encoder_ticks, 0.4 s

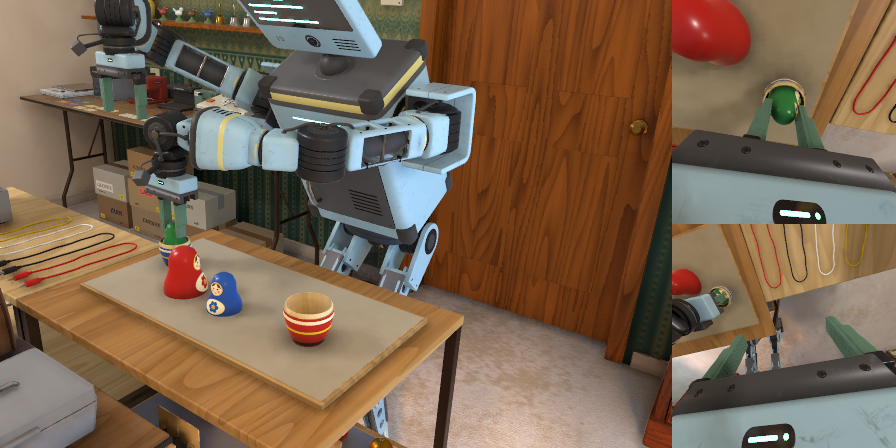R joints 155 48 -101 93 -65 105 -135, 496 -291 307, 0 0 -100, 0 -100 0, 110. L joints 117 -7 -84 62 85 -94 68, 537 -92 91, 0 0 -100, 0 -100 0, 33. Torso joints 376. Base. Camera 1261 864 551, -75 -56 -35, -61 80 3
3815,2598,897,3105,1305,3239,517,110,3380,1969,1093,2752,3015,973,2824,33,376,0,0,2048

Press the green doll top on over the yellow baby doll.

3815,2598,897,3105,1305,3239,517,110,3378,1969,1092,2751,3013,975,2824,50,376,0,0,2048
